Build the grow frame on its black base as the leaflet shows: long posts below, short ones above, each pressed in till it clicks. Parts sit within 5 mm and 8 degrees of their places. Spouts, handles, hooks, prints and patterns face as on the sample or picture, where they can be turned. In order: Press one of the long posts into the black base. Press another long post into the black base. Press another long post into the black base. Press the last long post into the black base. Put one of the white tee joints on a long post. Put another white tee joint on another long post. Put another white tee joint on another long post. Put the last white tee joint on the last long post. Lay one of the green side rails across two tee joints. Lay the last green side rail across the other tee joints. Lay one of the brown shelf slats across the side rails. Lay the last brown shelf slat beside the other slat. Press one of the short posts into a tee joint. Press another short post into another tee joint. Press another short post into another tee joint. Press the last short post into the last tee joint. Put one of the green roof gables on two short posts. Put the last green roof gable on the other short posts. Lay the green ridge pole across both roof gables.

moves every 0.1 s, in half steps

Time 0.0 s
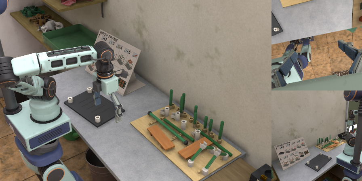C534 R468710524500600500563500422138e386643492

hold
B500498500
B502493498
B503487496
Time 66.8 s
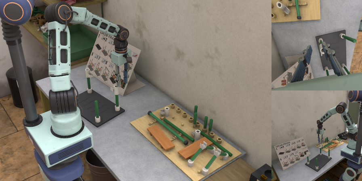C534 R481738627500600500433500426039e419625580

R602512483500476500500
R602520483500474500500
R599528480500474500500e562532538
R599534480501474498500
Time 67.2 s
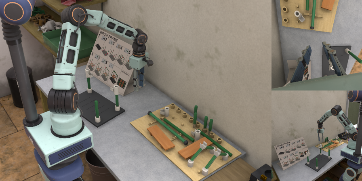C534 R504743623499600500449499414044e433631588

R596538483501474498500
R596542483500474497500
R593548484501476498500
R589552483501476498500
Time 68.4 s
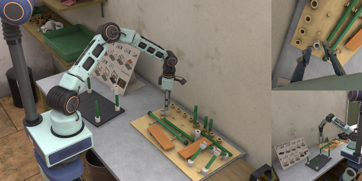C534 R539769617500600500481500402044e467654595

hold
hold
R500522500
R500544500500498500500
R500548500
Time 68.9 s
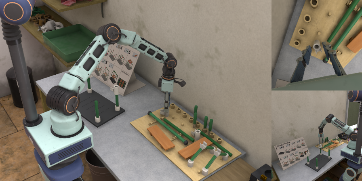C534 R539774617500600500481500402044e468656596

R499534502
R500518500
R500506500
Re494502505
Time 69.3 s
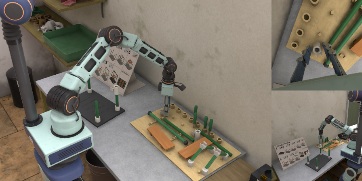C534 R539779617500600500481500402044e469659597

R500500500501500498460
R500500500500500500460
R500500500500500500460
R500500500500500500467
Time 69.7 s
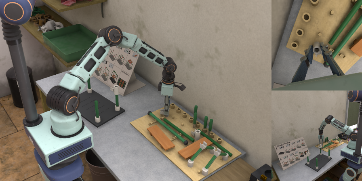C534 R539779617500600500481500402025e469659598

hold
hold
hold
hold
R496470502
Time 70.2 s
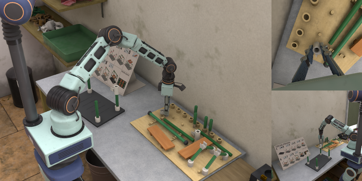C534 R539778617500600500481500402025e469659598

R489438505500496500500
R469420515500486500500
R452422525498478499500
R443432530497470500500
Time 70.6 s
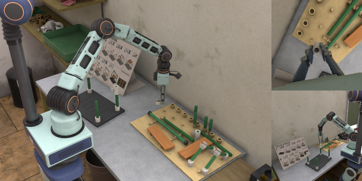C534 R531762621501600500493500400025e461648595

R442446529499464502500
R444458526499462502500
R442462525499464502500
R440464525499464502500
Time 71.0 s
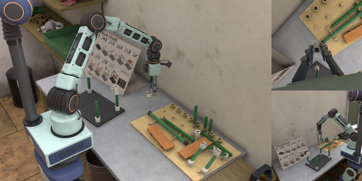C534 R519752627501600500521500402025e451639592

R440466525500464500500
R438468524502462501500
R436470523500462503500e462474485
R436472523499464502500e462478487
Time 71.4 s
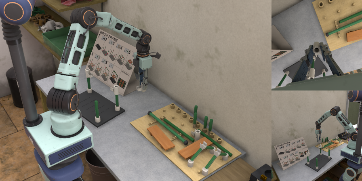C534 R505745632500600500548500412025e443633587

R435474525499464502500
R435474522500464500500
R433476521500462500500
R432476522499462502500
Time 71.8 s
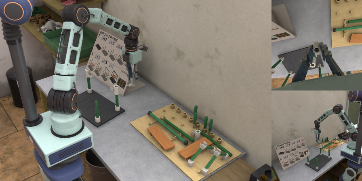C534 R490740636501600500571500429025e435627582

R433478521499464502500
R433480521499464502500
R431480519500464500500
R433482518500462500500
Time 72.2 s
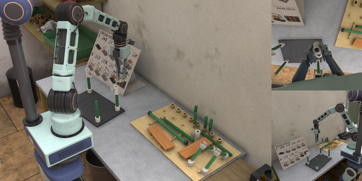C534 R475735641501600500588499452025e430624578

R431482517499462502500
R429484515499464502500
R429486515500464500500
R428486517502464501500
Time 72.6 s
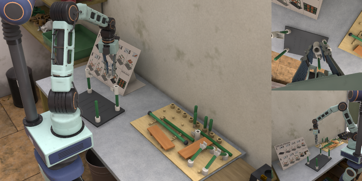C534 R460732644501600500598499478025e426621574

R429486515499462502500
R428488514499462502500
R429490513500464500500
R429492510500464500500
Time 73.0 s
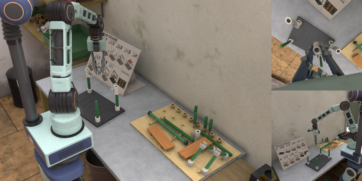C534 R444729647501600500600499506025e423620571

R426494510500462503500
R426496510500462503500
R429498510500464500500
R428500507500464500500
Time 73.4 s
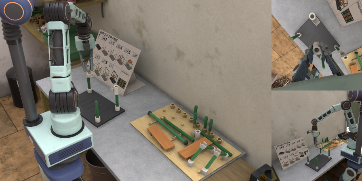C534 R428728649500600500594500534025e420619570

R426502506500464500500
R428506504500464500500
R425514505499462502500e477506508
R420528504500464503500
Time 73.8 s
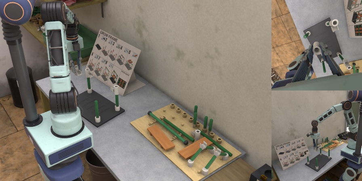C534 R411731650500600500581500559025e416620571

R419540503502470501500
R441550499500480500500
R466550500500490500500
R486532499
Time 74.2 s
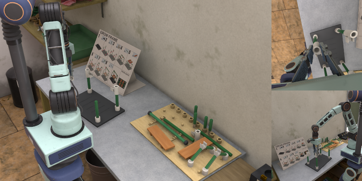C534 R400741650500600500572500569025e411623576

hold
R501500498
hold
R500502500
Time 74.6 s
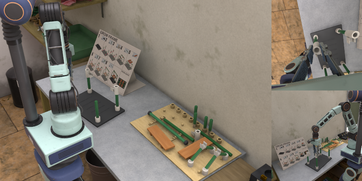C534 R400741650500600500573500569025e411623576

R497510498
R494522495
R494528498498498499500
R498530499
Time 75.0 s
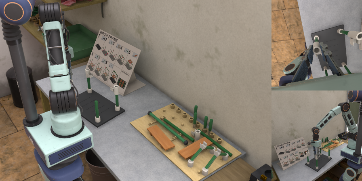C534 R399746649500600500572500569025e411624578

R501532498500500500500
R501534498
R501534498
R501534498
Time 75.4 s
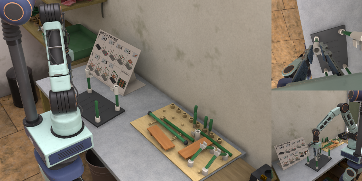C534 R399750649500600501572500569025e410625580

R501536498
hold
hold
R501522498
R501510498
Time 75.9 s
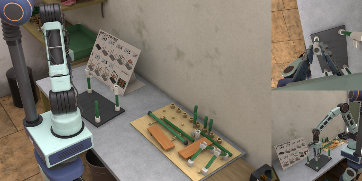C534 R399750649500600501572500569025e410625580

R501504498
R501500498498500499514
hold
hold
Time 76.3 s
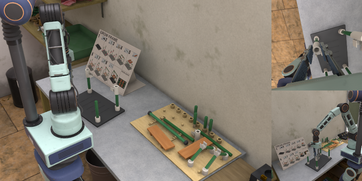C534 R399750649500600500572500569033e410625580

hold
R499494502
R500470500
R506442499
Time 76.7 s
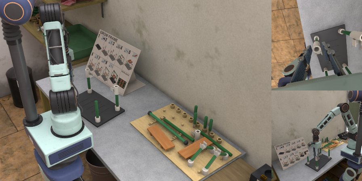C534 R399747649500600500572500569039e411625579

R525432489
R548438478499502502500
R573456464
R591474457498504499495
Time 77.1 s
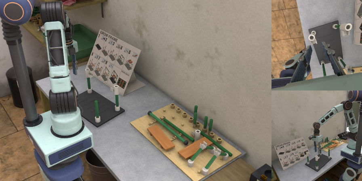C534 R409734645499600500573500569039e416619569

R601488453498506499500
R600498454
R601504453498504499500
R600508451498506499500
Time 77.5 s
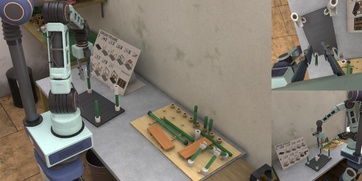C534 R431733635500600500575500566034e422616560

R601510453500506500500
R599512453500506500500
R599514453498506499500
R597516455500506497500
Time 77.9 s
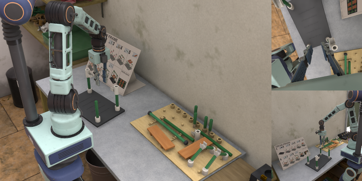C534 R453735624499600500578501563034e426615557

R600518454500506497500e516502509
R599518453498506499500
R597520455498504499500
R600522454498504499500
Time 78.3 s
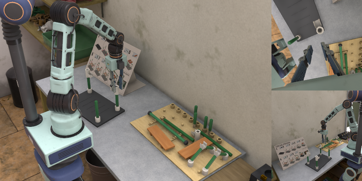C534 R475739614499600500580501559034e431616559

R597522455501506498500
R600522454501506498500
R599522456500506497500
R599524453498506499500
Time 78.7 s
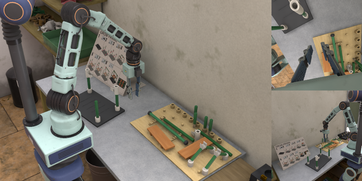C534 R497744604500600500583500556034e440620564

R597524455500506500500
R597526455501506498500
R597526455500506497500e559532521
R597526455500506497500e562536520
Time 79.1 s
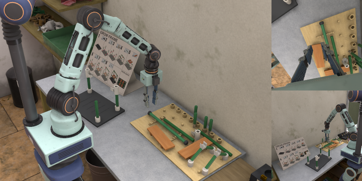C534 R518750594499600500585501552034e454626569

R599528456e568540512
R599528453501506498500e571544505
R597528455501506498500
R597528455500506497500
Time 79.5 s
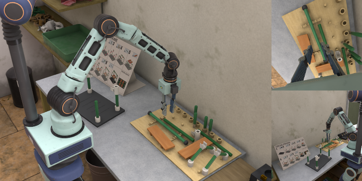C534 R540756584499600500587501549034e469636570

R596530456500506497500
R597532455498506499500
R596534456
R595536458501502498500
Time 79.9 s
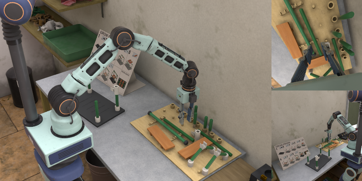C534 R561763575499600500589501546034e486649568

R579534463
R558528471500502497500
R531516488
hold
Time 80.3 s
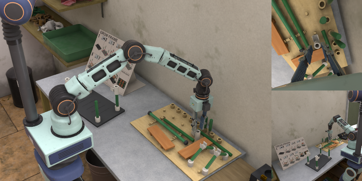C534 R574769568499600500590501544034e495661564

R500498500501500498500
hold
R500504500
R498524503
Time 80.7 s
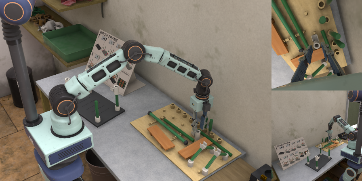C534 R575769568500600500590500544034e495661563

R496544505e506522512
R499546502
R500536500
R500518500
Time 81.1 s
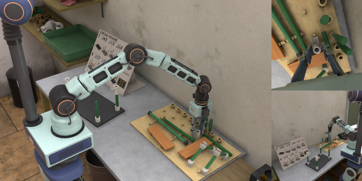C534 R574778569500600500590500544034e497665565

hold
hold
R500500500500498500466
hold
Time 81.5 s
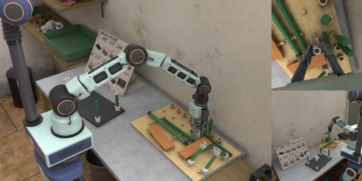C534 R574779569500600500589500545034e497666565

hold
hold
hold
hold
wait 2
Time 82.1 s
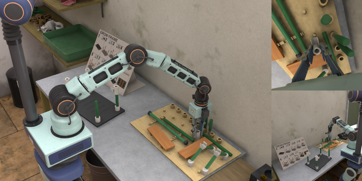C534 R574779569500600500589500545025e497666565

R493474502
R484448505
R455434514
R426438520500496500500
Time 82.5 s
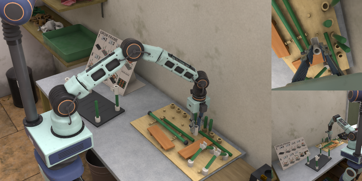C534 R569770570500600501589500545025e492657565

R409444523500494500500
R402450525499494502500
R398454527499492502500e423430511
R398458527500492503500e424436506
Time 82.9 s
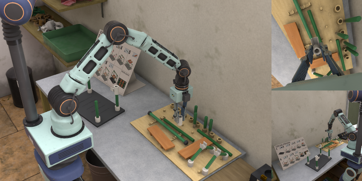C534 R549758576501600500587499550025e475639567

R397462526499492504500
R398466527498492503500
R396466528499492502500
R396468528500492503500
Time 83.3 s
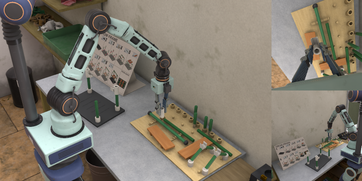C534 R526750582501600500584499555025e458626565

R396470528500492503500
R396472528499492502500
R396474528499492502500
R394474529500492503500
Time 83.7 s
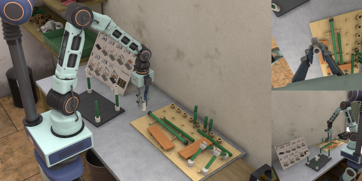C534 R503744588501600500580499560025e441618557

R397476529500492503500
R394478529499492502500
R392480530499492502500
R394482529500492503500
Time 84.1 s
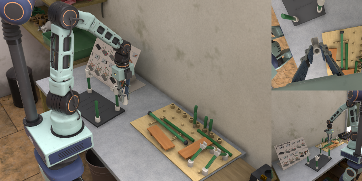C534 R479739594501600500576499565025e429614546

R396486528500492503500
R393490531500492503500
R393498531500494503500
R396506531500494503500
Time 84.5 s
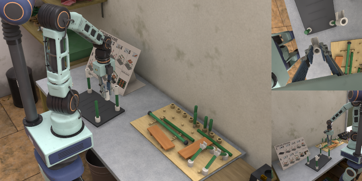C534 R456737600501600500572500569025e423612539

R419518523
R447528516
R474522508
hold
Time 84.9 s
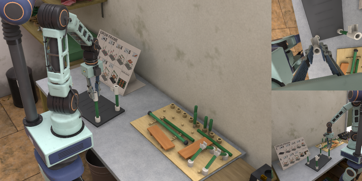C534 R443741604500600500571500570025e423613541

hold
hold
R502512504500498500500
R502522507
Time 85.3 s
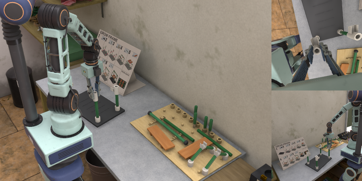C534 R443742604499600500571500571025e423613542

R502528504
R502528501
R500530500501498498500
R500532500
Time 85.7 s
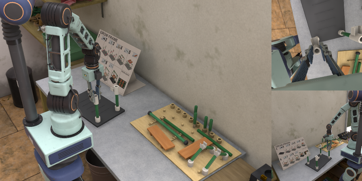C534 R444748604500600500570500571025e425613548

R500530500
R500530500
R500532500
hold
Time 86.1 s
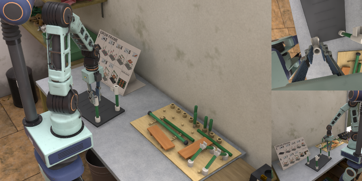C534 R443750604500600500570499571025e425613550

hold
hold
R500516500
R500508500
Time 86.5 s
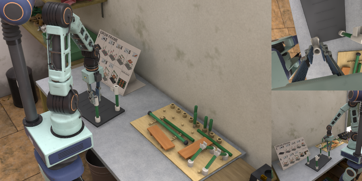C534 R443750605500600500570499571025e425614549

R500504500
R500502500499500502514
hold
R502500501
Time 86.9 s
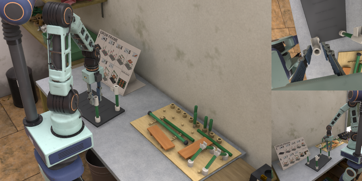C534 R443750605500600500570500571039e425614549

hold
R500494500
R500470500
R500442500
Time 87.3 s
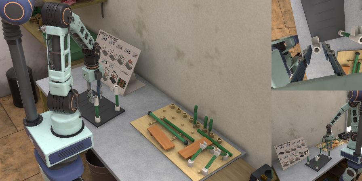C534 R444745605500600500570500571039e424613547

R502430497
R511436495500502500500
R538464488
R566494477498500499489
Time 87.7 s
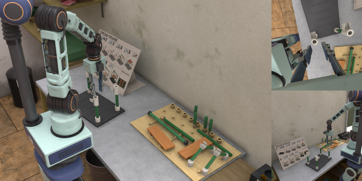C534 R449735603500600501571500571039e422612536

R588512470497502498500
R598518467
R600522464495502496500
R600522464496504495500
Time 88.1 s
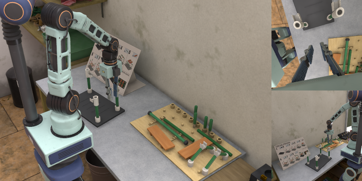C534 R470739595501600498572501570028e426613542

R601524467496504495500
R599524466495504494500
R599524466495504494500e535514550
R602524465495504494500
